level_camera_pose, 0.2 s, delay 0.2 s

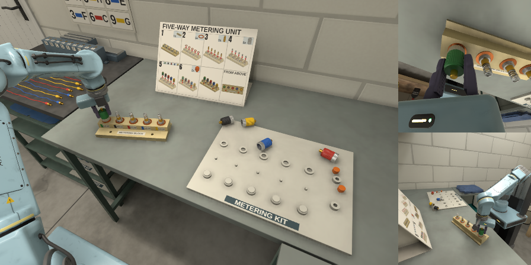R -378 524 658, 0 100 1, 92 0 39, 29. Base. Camera 599, -4 70 71, 100 5 0
R406631415500600501592500539029 B500500500

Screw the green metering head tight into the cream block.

R406631412500600501597500474020
